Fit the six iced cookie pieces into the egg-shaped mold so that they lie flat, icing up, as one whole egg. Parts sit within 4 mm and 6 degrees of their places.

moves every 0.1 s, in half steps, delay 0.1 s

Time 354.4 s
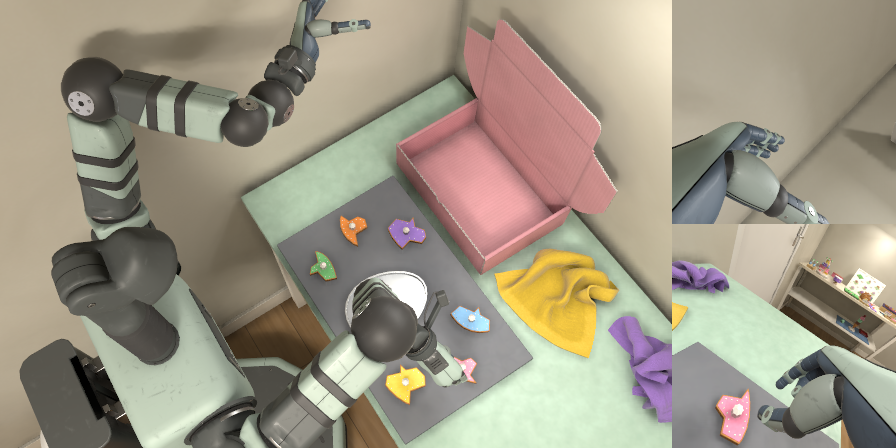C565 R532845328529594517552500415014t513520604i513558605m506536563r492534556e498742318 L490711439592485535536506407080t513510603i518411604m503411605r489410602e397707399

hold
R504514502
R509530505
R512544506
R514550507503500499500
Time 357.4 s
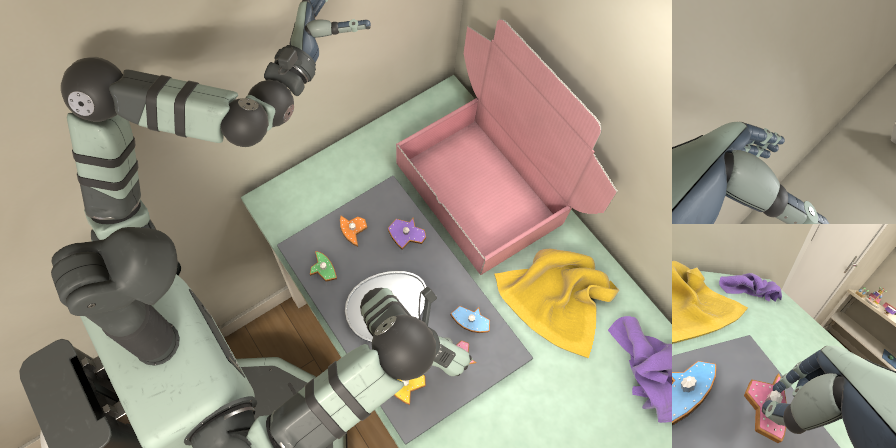C565 R534851337519594528583500445004t512527604i513550605m506536559r492534553e505748312 L490711439592484535536506407080t513510603i518411604m503411605r489410602e397707399

R490488515503462499500
R489488517502462501500
R489490517500462500500
R490490515500462500500
R490492515500462500500
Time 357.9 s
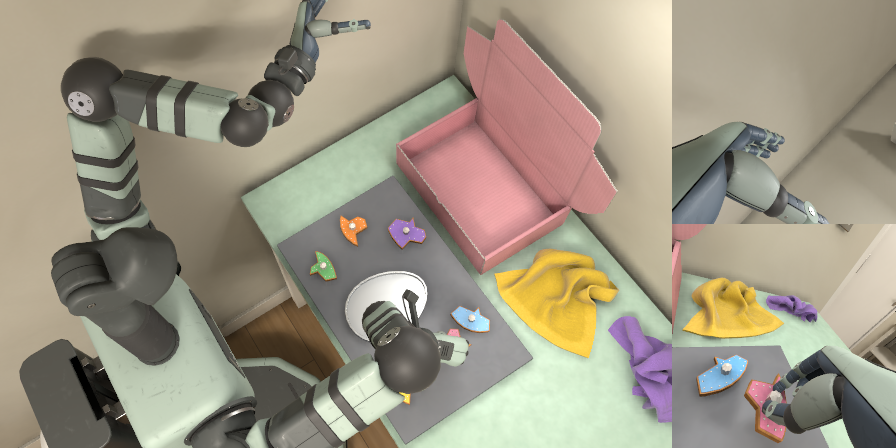C565 R531849342508594533597500477004t512527604i513550605m506536559r492534553e506743306 L490711439592485535536506407080t513510603i518411604m503411605r489410602e397707399

R489492517500462500500
R489494517501460498500
R490494515503462499500
R490494515500462500500t501503500i500498500
R489496517500462500500
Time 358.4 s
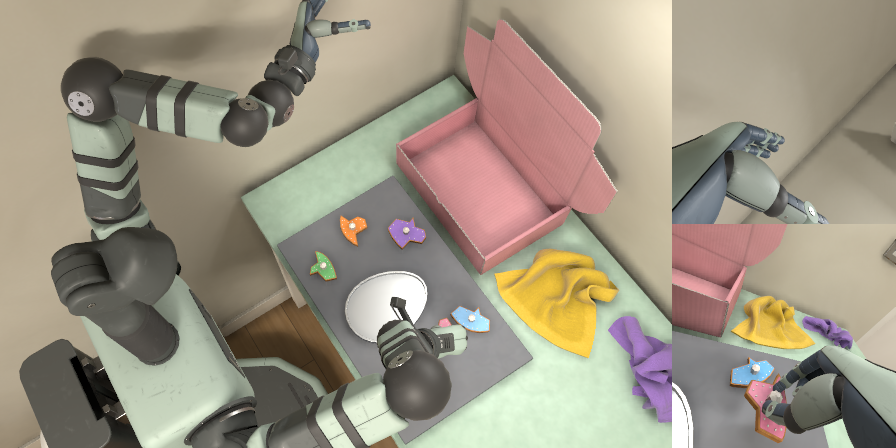C565 R528847347496594534599500512004t512527604i513550605m506536559r492534553e509741296 L490711438592485535536506407080t513510603i518411604m503411605r489410602e397707399

R489496517500460500500
R491496518500460500500
R491496518500462500500
R488498519500462500500
R488498519500460500500
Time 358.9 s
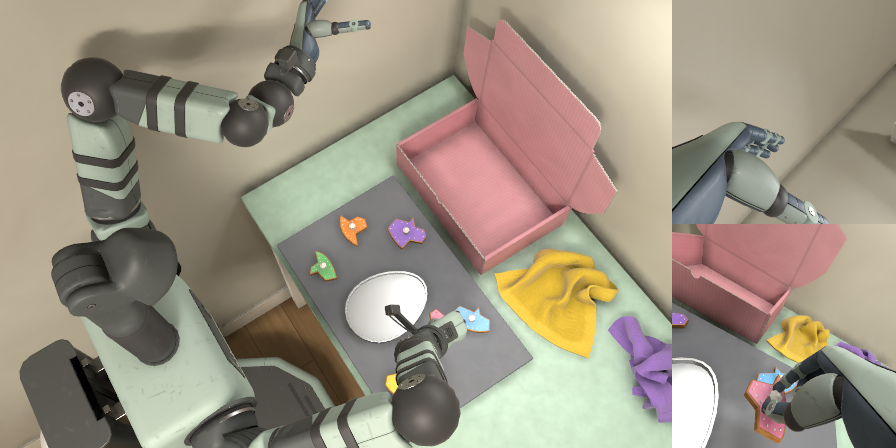C565 R526847352484594531589500545003t513527604i513551606m506536559r492534553e511741289 L490711438592485535536506407080t513510603i518411604m503411605r489410602e397707399

R489498517500460500500
R489498517502462501500
R489498517502462501500
R489500517501462498500
R488500519501462498500
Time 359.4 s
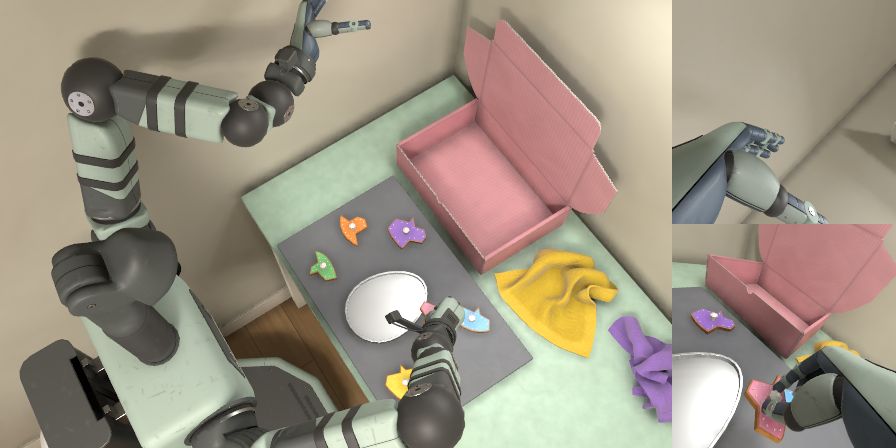C565 R523847356474594523568500574003t513527604i513551606m506536559r492534553e512743287 L490711438592485535536506407080t513510603i518411604m503411605r489410602e397707399

R487500520500462500500
R488500519500462500500
R488500519500462500500e508522506
R488500519500462500500
R491500518500462500500
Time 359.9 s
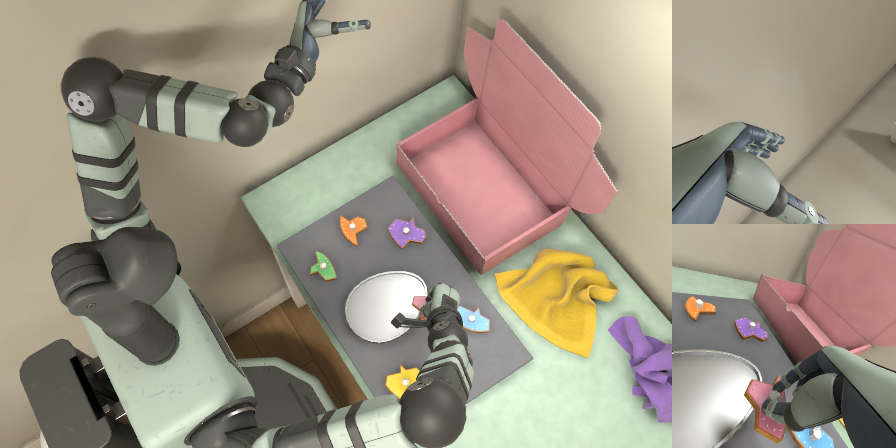C565 R520847361468594513538500593003t513527604i513551606m506536559r492534553e513747290 L490711438592485535536506407080t513510603i518411604m503411605r489410602e397706399

R488502519500462500500
R487502520500462500500
R488502519500462500500
R488502519500462500500
R488502519500462500500
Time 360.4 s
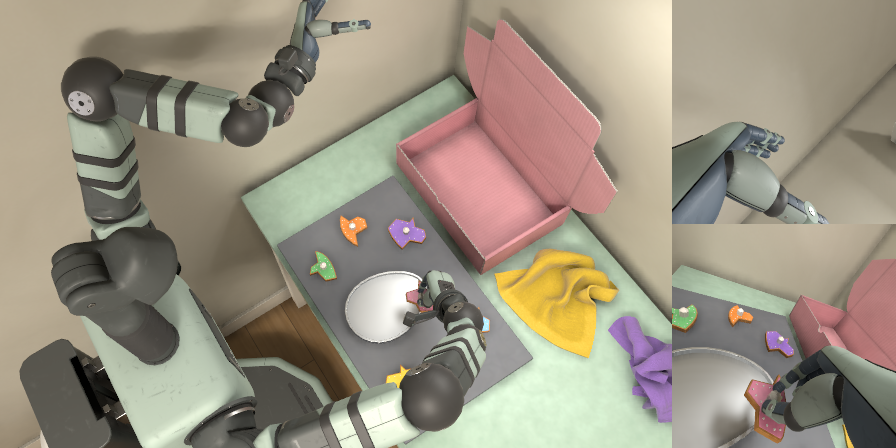C565 R517848366465594501503501600003t513527604i513551606m506536559r492534553e513752297 L490711438592485535536506407080t513510603i518411604m503411605r489410602e397706399

R488502519500462500500
R486502518502462501500
R486504518500462500500
R488504519501462498500
R488504519501462498500
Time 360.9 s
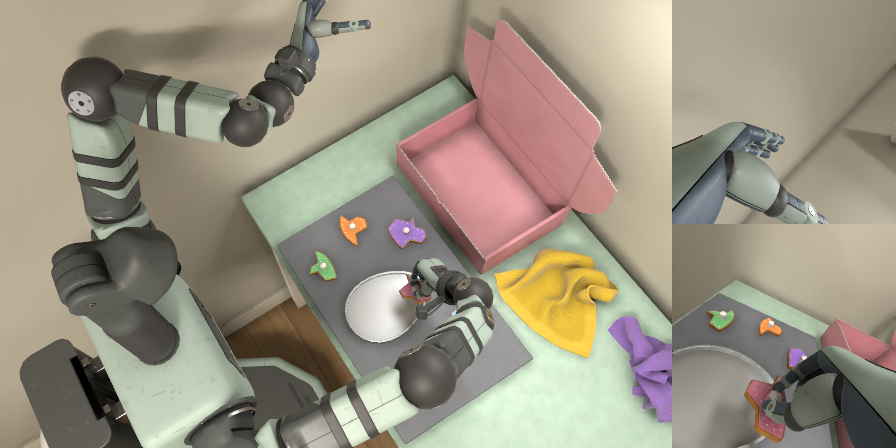C565 R515849371467594489468500595003t513527604i513551606m506536559r492534553e511760306 L490711438592485535536506407080t513510603i518411604m503411605r489410602e397706399

R486506518500462500500
R486506518500462500500
R486506518500462500500
R486508518500462500500
R487510516500464500500
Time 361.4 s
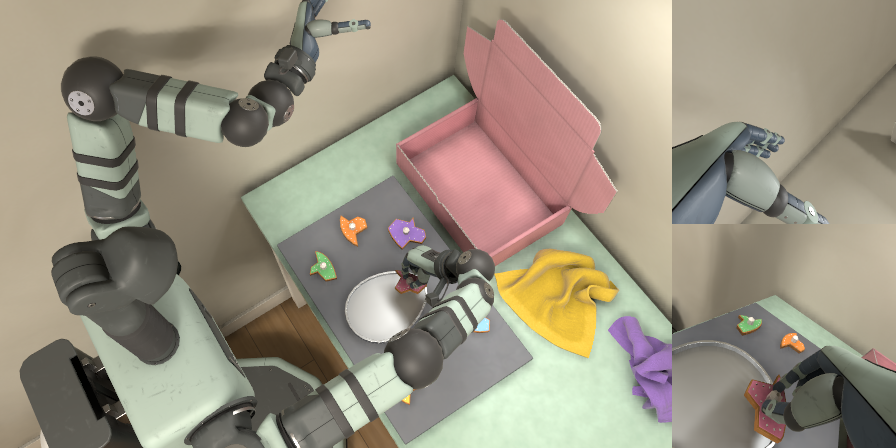C565 R512851376473594478437500578003t513527604i513551606m506536559r492534553e507773316 L490711439592485535536506407080t513510603i518411604m503411605r489410602e397706399

R488510514500468500500
R489510512500472500500
R492508507501478498500
R494508504500486500500
R496504500e482522513
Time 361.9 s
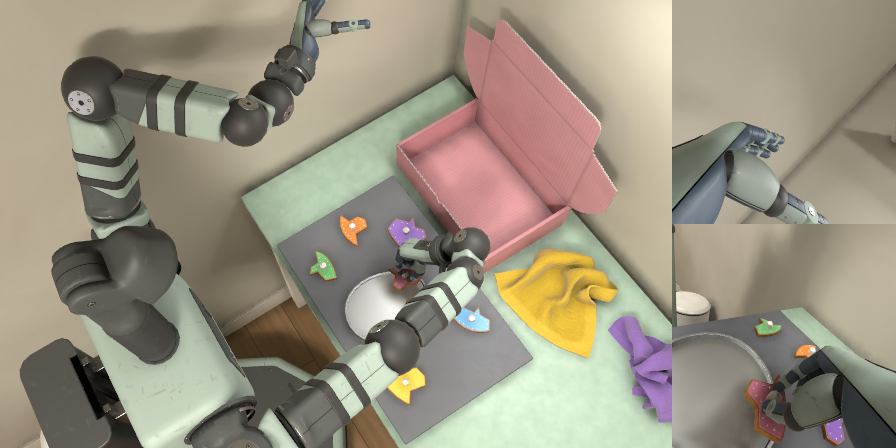C565 R510854380478594472421500562003t513527604i513551606m506536559r492534553e499789323 L490711439592485535536506407080t513510603i518411604m503411605r489410602e397706399

R496500495500498500500e495504504
R498496495
hold
hold
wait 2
R495496493
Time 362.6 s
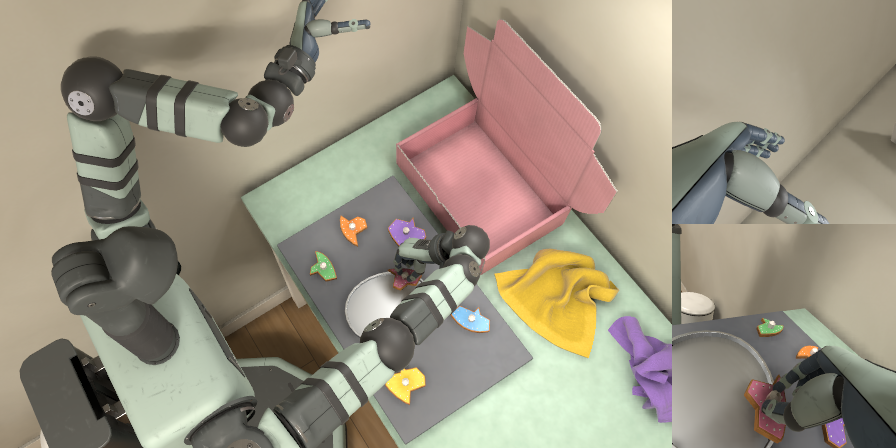C565 R510854380478594472421500561003t513527604i513551606m506536559r492534553e499789324 L490711439592484535536506407080t513510603i518411604m503411605r489410602e397706399

hold
hold
hold
hold
R491508495503500499500
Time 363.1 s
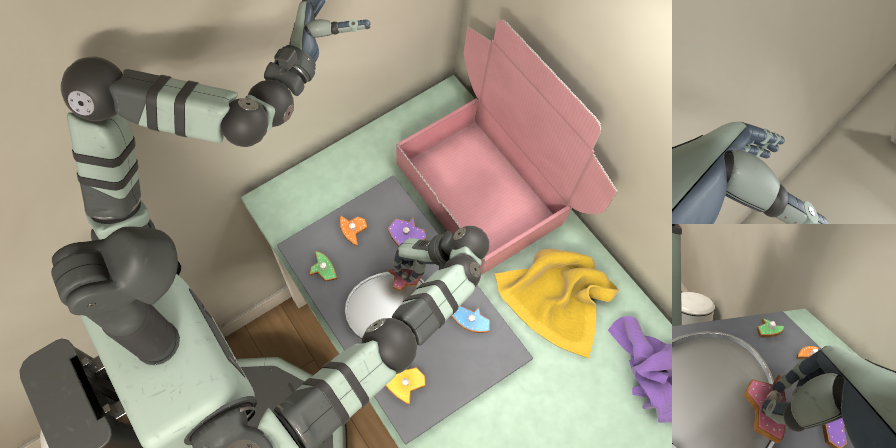C565 R510854379479594472421500561003t513527604i513551606m506536559r492534553e500788323 L490711439592485535536506407080t513510603i518411604m503411605r489410602e397706399

R488516494504500500500
R490518493504500500500
R494518495
R497516496
R497512496
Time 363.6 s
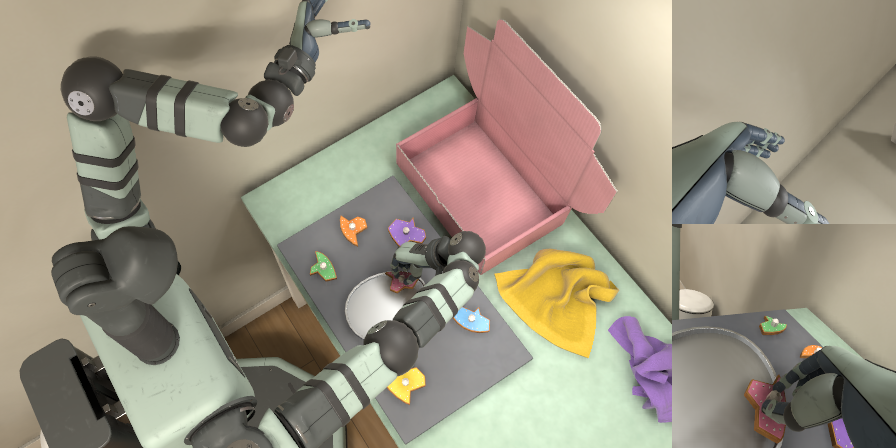C565 R508859379479594474421499561003t513527604i513551606m506536559r492534553e499790323 L490711439592485535536506407080t513510603i518411604m503411605r489410602e397706399

R499510497t500502500i501496499
R498510499t500501500i501497499
R496508498t500501500i500499500
R496502498t500500499i499501500
R497500496i499501500
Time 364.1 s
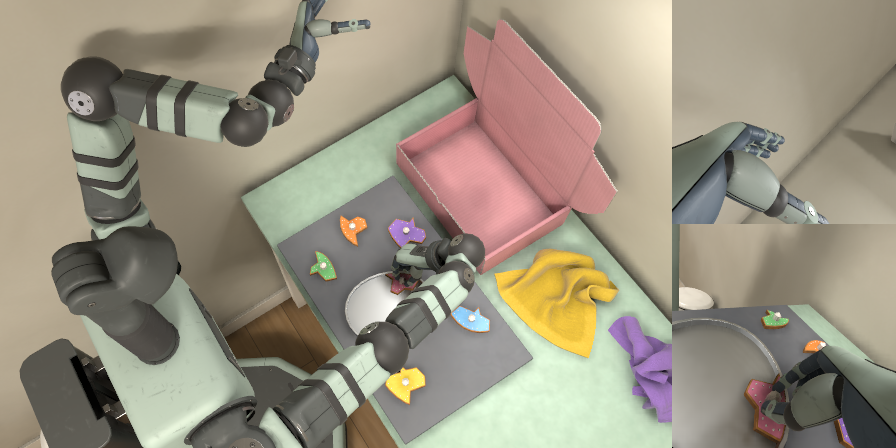C565 R509862380478594474421499561004t513527605i513551606m506536559r492534553e496796324 L490711439592485535536506407080t513510603i518411604m503411605r489410602e397706399

R497500496t500499500i500502500
Rt500499500
Rt500497500i500504500
Rt500496500
Rt500497500i499504500m500500501r500500501
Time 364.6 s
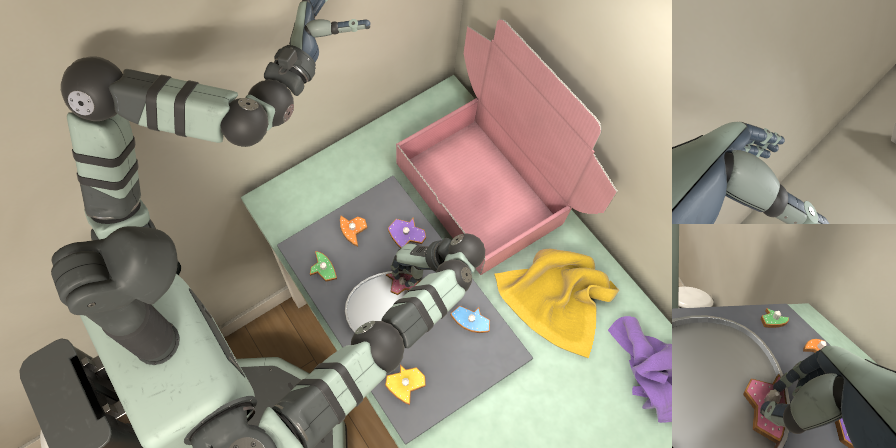C565 R509862380479594474421498561007t513525604i513553606m506536559r492534553e495797325 L490711439592485535536506407080t513510603i518411604m503411605r489410602e397706399

R496496494t500499500i500501500m500500502r500500502
R498484495500502500500t500499500i500502500
R502470492500504500500m500500502
R512452486496512503500t500499500r500500501
R524444479495520504500t500499500
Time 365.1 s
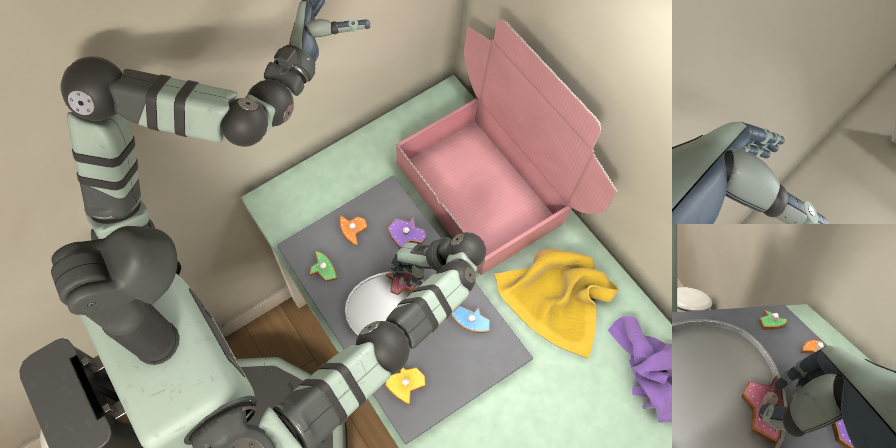C565 R509859379478594474422499562012t513522604i513557606m506536562r492534555e500789322 L490711439592485535536506407080t513510603i518411604m503411605r489410602e397706399

R538448474494528508500
R544460471493534510500
R548468468493538510500
R548474468493538510500
R548482468492536512500
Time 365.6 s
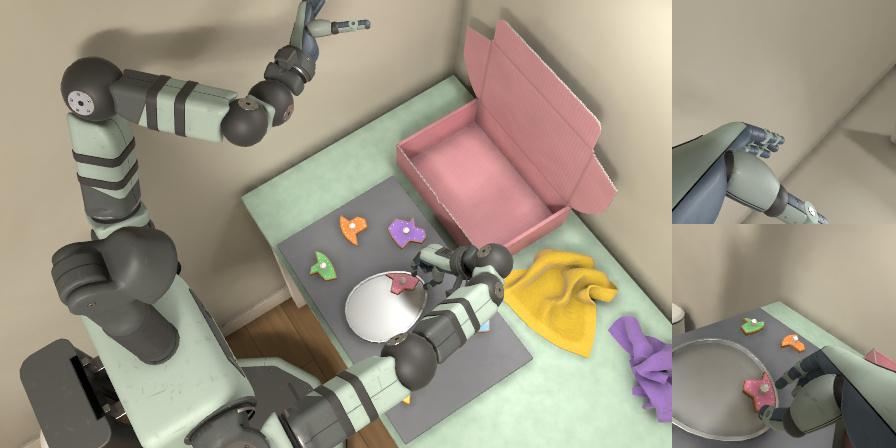C565 R520848373464590477443499582013t513521604i513557606m506536562r492534555e509780312 L490711439592485535536506407080t513510603i518411604m503411605r489410602e397706399

R548486468492536512500
R548490468494536512500
R548492468496536512500
R548496468496538512500
R546496467496538512500
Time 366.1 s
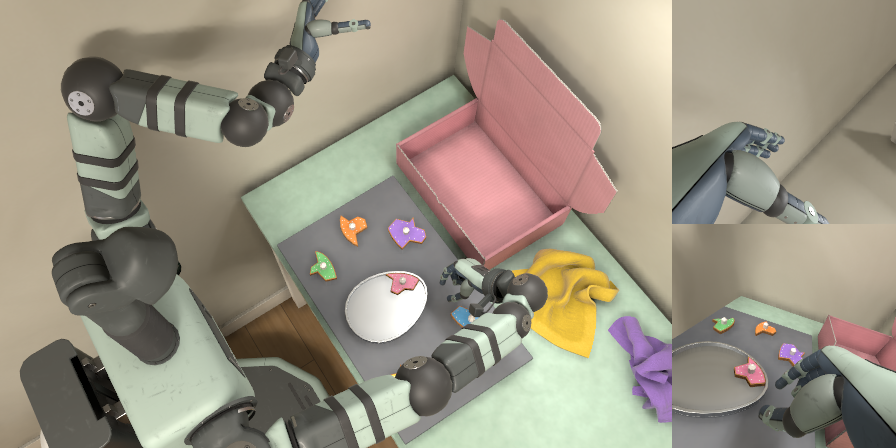C565 R533845366448584487474499596013t512521604i513557606m506536562r492534555e513783303 L490711439592485535536506407080t513510603i518411604m503411605r489410602e397706399

R546498467498536513500
R546500467498536513500
R543504468500536513500
R543504468501538512500
R541506469501536512500
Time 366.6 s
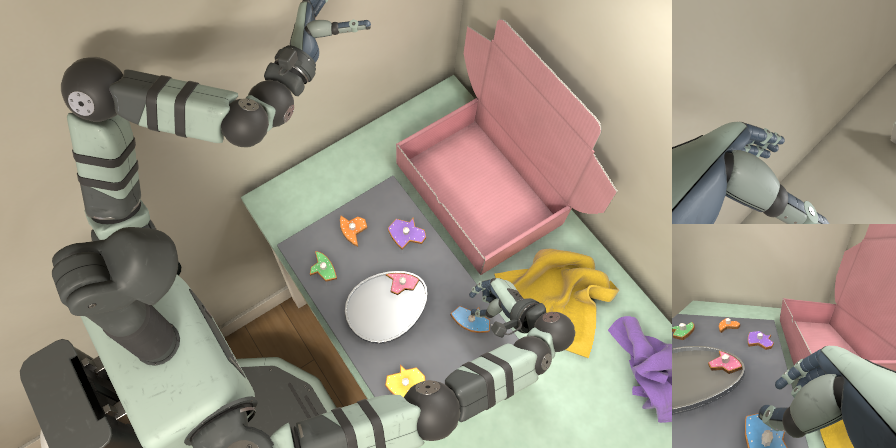C565 R546845358436577505507500600013t512521604i513557606m506536562r492534555e515787294 L490711438592485535536506407080t513510603i518411604m503411605r489410602e397706399

R540508471503536513500
R533512474503532511500
R527512478503528508500
R514514485502520505500
R505514491500512504500
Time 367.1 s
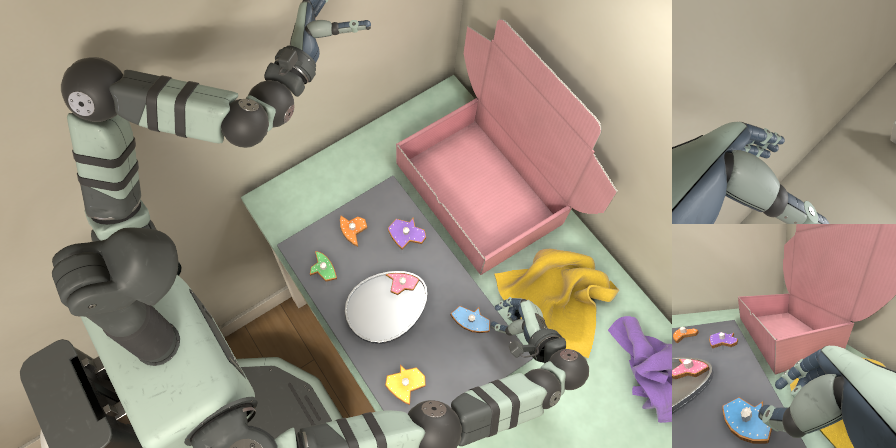C565 R556848353434570526536500593013t512521604i513557606m506536562r492534555e515792289 L490711438592485535536506407080t513510603i518411604m503411605r489410602e397706399

R497508496501506503500
hold
hold
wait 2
R494496499
R493496501
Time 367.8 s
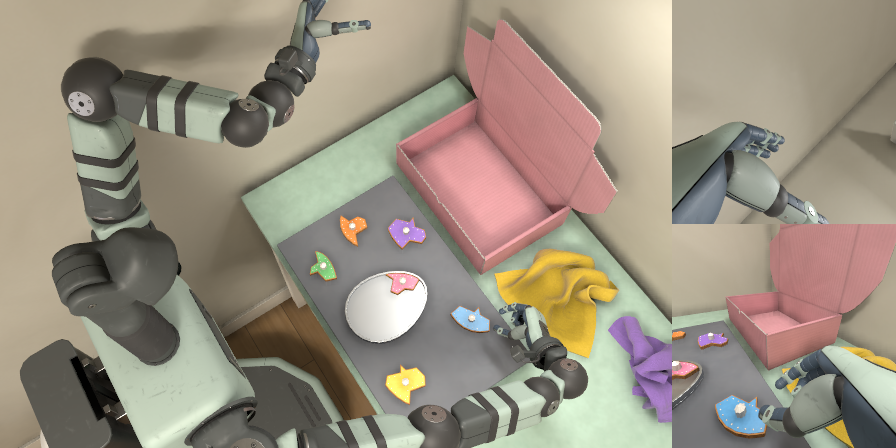C565 R557850352434569529540500592013t512521604i513557606m506536562r492534555e515793289 L490711438592485535536506407080t513510603i518411604m503411605r489410602e397706399

R493496501
hold
hold
R484508505
R473520509
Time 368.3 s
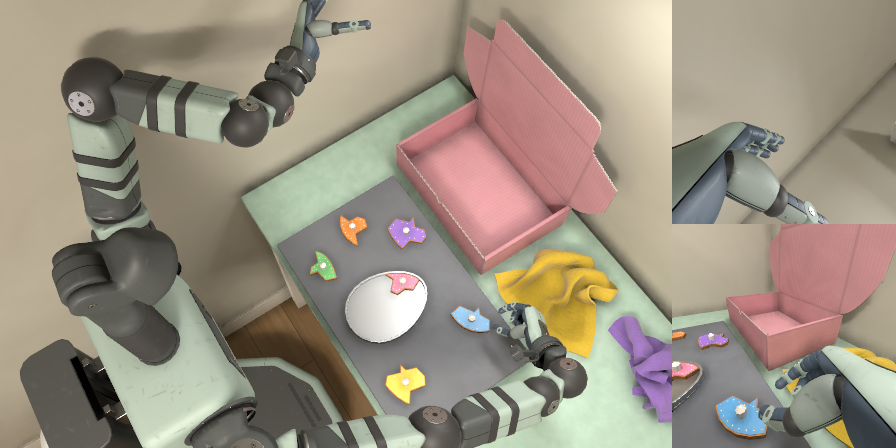C565 R556850353434569529540500592013t512521604i513557606m506536562r492534555e515793288 L490711438592485535536506407080t513510603i518411604m503411605r489410602e397706399

R465530511
R462536512
R463540515
R467536512t500502500i500497500
R472528510t500505500i500494500
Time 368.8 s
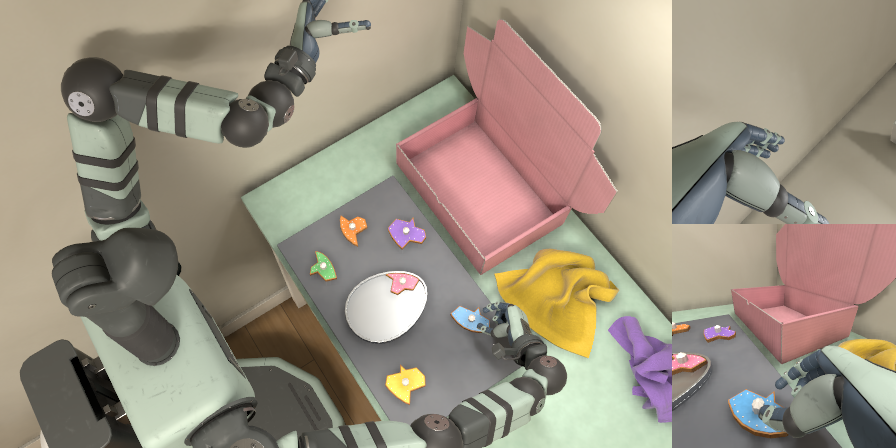C565 R548860356434569528540500592013t512521604i513557606m506536562r492534555e515794286 L490711438592485535536506407080t513510603i518411604m503411605r489410602e397706399

R481518506i500494500
R487510504t500504500i500493500
R491504500t500504500i501493500
Rt500504500i501493500
R496500498t500502499i501496498
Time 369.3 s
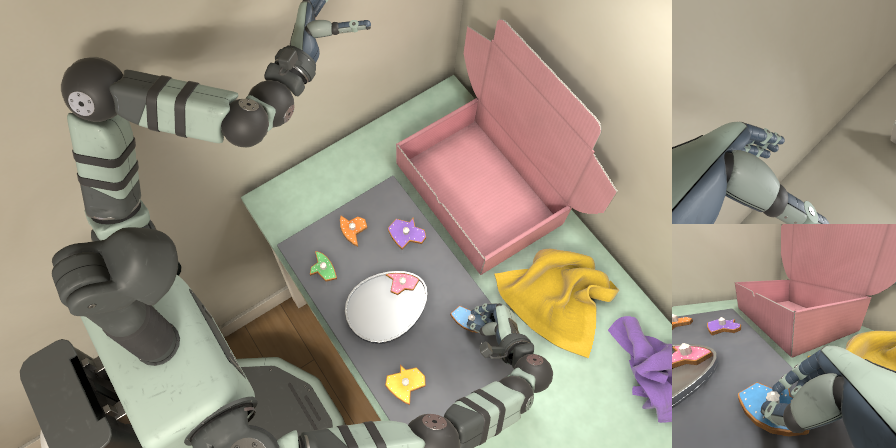C565 R545864357434569528540500592004t513526605i513550607m506536562r492534555e515795286 L490711438592485535536506407080t513510603i518411604m503411605r489410602e397706399

Rm500500498r500500498
hold
Ri500497499r500500498
hold
hold
